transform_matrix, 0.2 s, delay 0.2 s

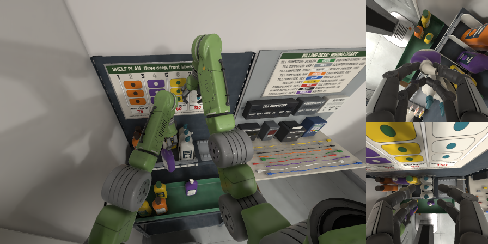R 647 -116 1386, 40 6 -91, 0 -100 -6, 45, tips 18 -30 147, 18 30 146, -18 30 147, -18 -30 147. L 532 21 1189, -4 4 -100, 87 50 -2, 20, tips 18 17 146, 18 -19 146, -18 -6 146, -18 3 147. Base. Camera 120 -11 1695, 75 -8 -65, -11 -99 0
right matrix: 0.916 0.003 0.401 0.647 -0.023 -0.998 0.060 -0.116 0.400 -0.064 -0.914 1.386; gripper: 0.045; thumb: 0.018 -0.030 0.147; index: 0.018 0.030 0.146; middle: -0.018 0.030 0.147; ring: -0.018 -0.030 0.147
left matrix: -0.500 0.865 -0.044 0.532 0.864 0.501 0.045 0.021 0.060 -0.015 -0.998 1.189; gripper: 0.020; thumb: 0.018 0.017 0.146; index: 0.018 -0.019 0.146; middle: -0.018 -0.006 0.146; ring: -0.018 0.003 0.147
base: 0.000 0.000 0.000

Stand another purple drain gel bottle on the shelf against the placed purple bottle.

right matrix: 0.916 0.003 0.401 0.647 -0.022 -0.998 0.059 -0.116 0.400 -0.063 -0.914 1.386
left matrix: 0.008 1.000 0.023 0.554 1.000 -0.009 0.030 0.028 0.030 0.023 -0.999 1.218; gripper: 0.005; thumb: 0.018 -0.004 0.136; index: 0.018 0.013 0.129; middle: -0.018 0.027 0.124; ring: -0.018 -0.029 0.124
